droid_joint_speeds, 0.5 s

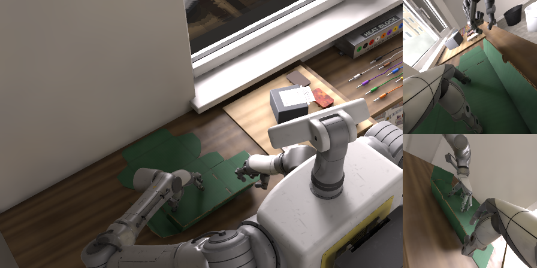R joints -6 30 -40 132 1 -57 23, 449 -128 864, 24 13 -96, 84 47 27, 16, tips 16 28 122, 18 74 123, 7 47 80, -11 44 72. L joints 50 38 -73 95 77 -40 -24, 579 32 798, -2 -5 -100, -14 99 -5, 104, tips 9 10 133, 25 -108 136, 7 -113 135, -11 -44 71. Torso joints 798. Base. Camera -392 584 2383, 55 -36 -75, -62 -78 -8

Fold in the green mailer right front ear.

[0.01, 0.00, 0.00, -0.01, 0.01, 0.00, 0.00, 0.85, 0.000, 0.000, 0.000, 0.000, 0.000, 0.000, 0.000, 0.000, 0.000, 0.000, 0.000, 0.000, -0.02, -0.03, 0.00, -0.07, 0.05, 0.02, -0.08, 0.00, 0.000, 0.000, 0.000, 0.000, 0.000, 0.000, 0.000, 0.000, 0.000, 0.000, 0.000, 0.000, 0.000, 0.000, 0.000, 0.000]
